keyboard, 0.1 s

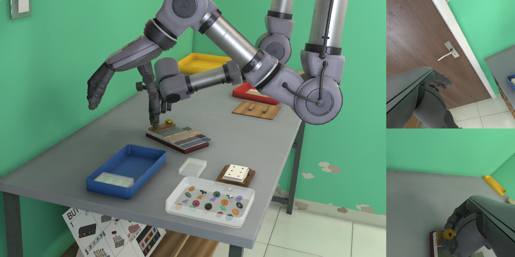R -87 577 1568, -1 100 -1, -19 1 98, 17, tips 14 29 124, 22 61 125, 5 62 125, -12 43 56, -28 40 51. L -110 309 945, 0 100 0, 100 0 0, 96, tips 15 12 123, 26 -105 124, 5 -106 125, -16 -106 122, -40 -102 103. Base. Camera 626, 2 35 94, 100 -6 0

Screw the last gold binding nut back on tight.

R> r1 e11 x15
